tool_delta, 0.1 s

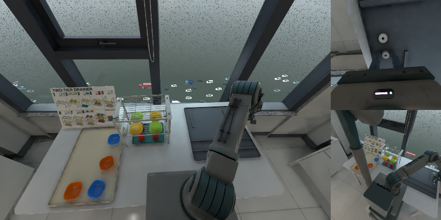R 547 769 539, 0 100 1, -100 0 -5, 31. Base. Camera 790, 0 75 66, 100 0 0

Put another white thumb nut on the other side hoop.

R500500500500500500469 B500500500
